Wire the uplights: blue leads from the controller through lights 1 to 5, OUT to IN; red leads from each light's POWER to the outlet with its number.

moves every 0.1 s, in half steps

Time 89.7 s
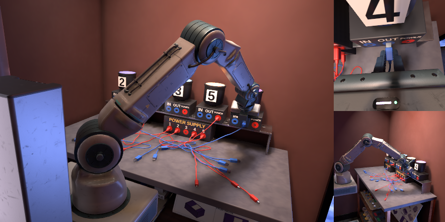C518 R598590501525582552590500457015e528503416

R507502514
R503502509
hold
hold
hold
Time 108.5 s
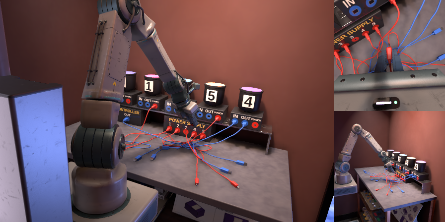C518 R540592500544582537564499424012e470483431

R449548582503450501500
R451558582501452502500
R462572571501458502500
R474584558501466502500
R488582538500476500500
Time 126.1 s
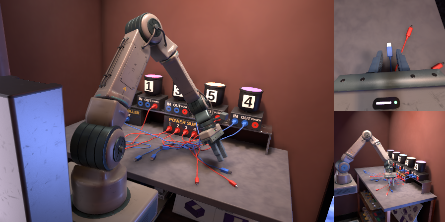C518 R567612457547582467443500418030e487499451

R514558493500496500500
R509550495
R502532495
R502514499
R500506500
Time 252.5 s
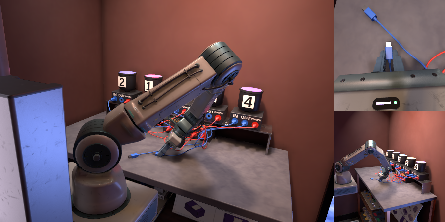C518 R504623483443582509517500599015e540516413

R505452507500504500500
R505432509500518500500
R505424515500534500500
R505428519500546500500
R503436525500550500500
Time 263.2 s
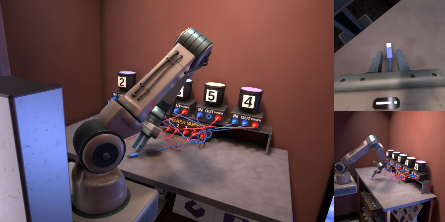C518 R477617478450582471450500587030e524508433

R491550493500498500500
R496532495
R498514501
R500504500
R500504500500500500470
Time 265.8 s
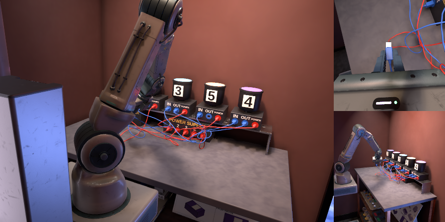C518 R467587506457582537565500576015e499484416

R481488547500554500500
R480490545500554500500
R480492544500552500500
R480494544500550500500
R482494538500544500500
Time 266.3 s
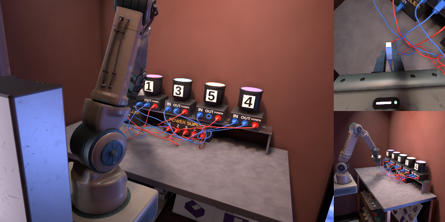C518 R462585518479582553593501536015e482480420

R486496531501534497500
R488498526501530497500
R485500524500528500500e447500517
R484498527500528500500e449502517
R486500526500528500500
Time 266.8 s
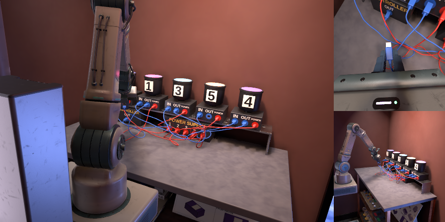C518 R458584526495582557600500509015e467480425

R484500525500528500500
R481500530500530500500
R476500540500534500500e424520525
R472502546500536500500
R471500549502532499500
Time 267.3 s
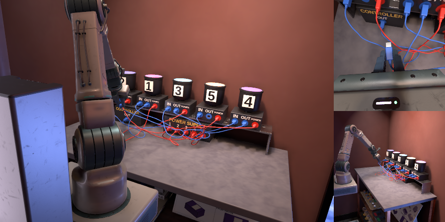C518 R453585536512582556598500479015e447484431

R469498543502526499500
R482500526
R495500508500504500500
hold
hold
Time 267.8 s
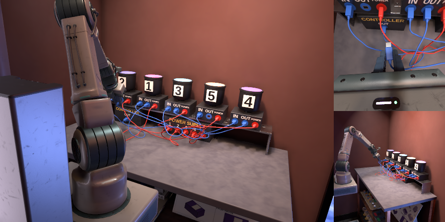C518 R450584541517582555596499471015e438489435

hold
hold
R499502498
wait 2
R499500503
R490500512501502502500
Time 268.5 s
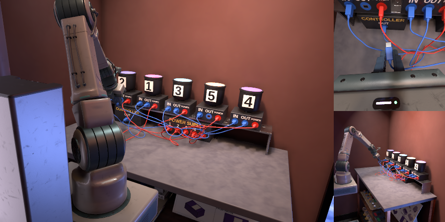C518 R449585541517582555596499471015e438489435

R478502523501504502500
R472504529500506500500
R473504531500508500500
R476502532500510500500
R478504533500510500500
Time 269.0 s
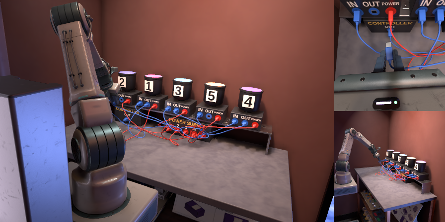C518 R443586549520582554594500465015e432494441

R478506533502508499500
R481508535502508499500
R485508535500508500500
R490512536500506500500
R494514536
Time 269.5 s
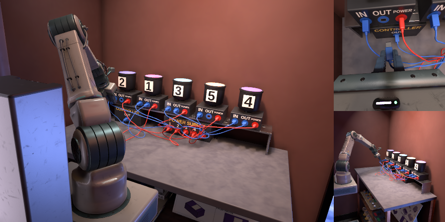C518 R438588558525582552591499458015e427503448

R499514532501502502500
R500508519
hold
hold
R502500499
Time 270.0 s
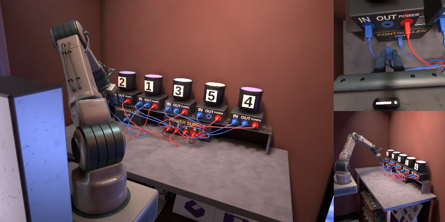C518 R438590563524582552590500457015e427506452

R503500503
R508498516
R515494531
R517496536
R514498533
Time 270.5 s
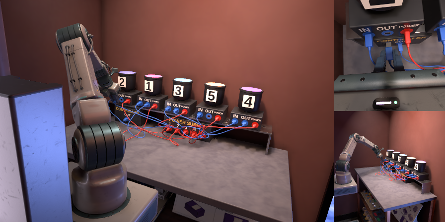C518 R441589568525582552590500457015e429509456

R511500526
R510500522
R509500520
R509500518
hold
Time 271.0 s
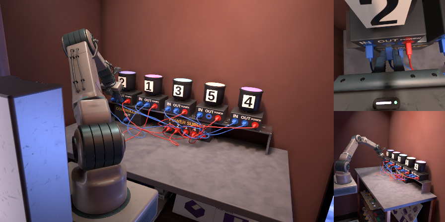C518 R443589574524582552590500457015e432512461

R505502509502500499500
hold
hold
R505502513502500499500
R506502517504500499500
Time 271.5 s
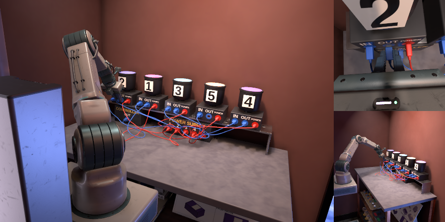C518 R444589574525582552590500457015e432513461

R510502522506500498500
R511502524
R510502522502498499500
R506500517497498503500
hold
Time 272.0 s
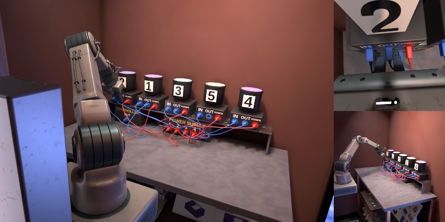C518 R444589575524583550590500457015e433514463

hold
hold
R503502509506500498500
R501502502
R499502498
R499502496
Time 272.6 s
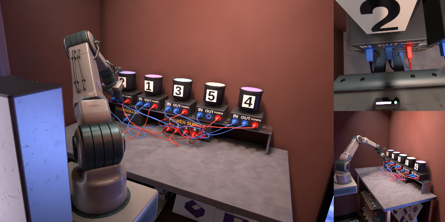C518 R444589575524582552590500457015e433513462

R499500496502500499500
R499500496
R499500496
hold
R499500496498500501515
hold
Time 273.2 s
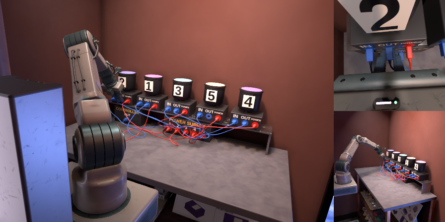C518 R444589575524582553591500458027e432513461

hold
hold
R501498497
R498482488
R492462473
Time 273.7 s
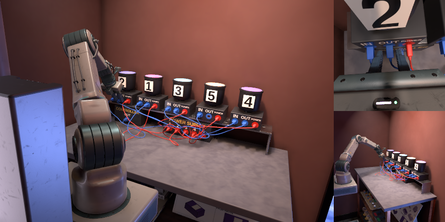C518 R443588574524582552591500458030e432511460

R485446452
R481440437500502500515
R481442418
R482450402499500498528
R483460394
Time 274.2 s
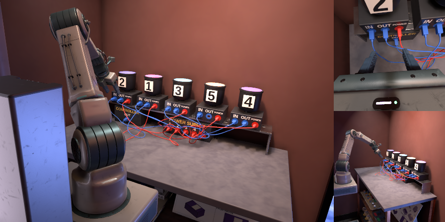C518 R438573555525582552590500457067e430496441

R486468392498500501522
R488474398
R489478406500500500522
R491482422
R494488443
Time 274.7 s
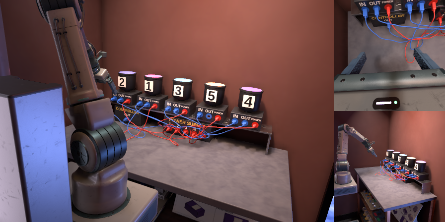C518 R435566528524582553591501458110e434483419

R498494471497502499500
hold
R500500500
R500500500
hold
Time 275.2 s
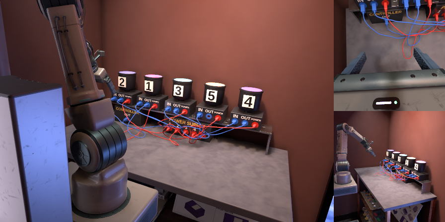C518 R435566524525582552590500457110e436482416

hold
hold
R500498500
hold
hold
hold
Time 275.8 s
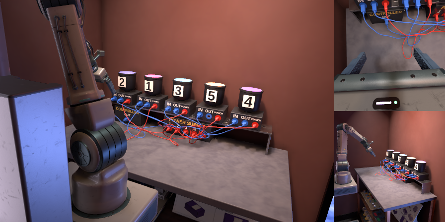C518 R434565525525582552590500457110e436482416

hold
hold
hold
hold
hold
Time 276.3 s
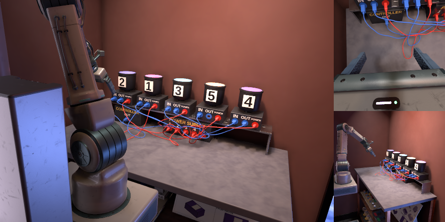C518 R434565525525582552590500457110e436482416

done
